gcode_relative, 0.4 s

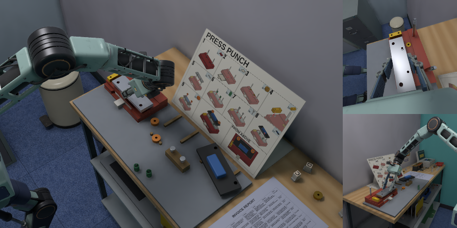R 570 98 88, -10 63 -77, 99 16 0, 51. Base. Camera 210 -821 1117, 31 56 -76, 87 -49 0

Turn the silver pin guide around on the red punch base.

G91 G1 X-0.9 Y1.8 Z67.1 A0.2 B-0.2 C-6.9 S41.3
